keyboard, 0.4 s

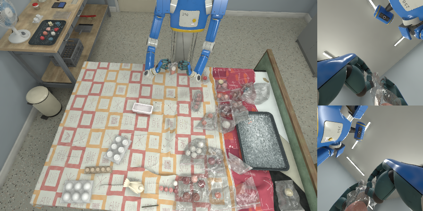R 98 1046 1010, 100 -5 -6, -5 -99 13, 0, tips 15 38 108, 19 50 107, 7 45 62. L 143 1044 1006, -97 -22 5, -22 98 2, 0, tips 13 -44 105, 19 -53 108, 6 -45 63. Base. Camera 2072, -1 86 51, 100 1 0

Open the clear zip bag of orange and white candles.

L> a4 f1 i10 l3
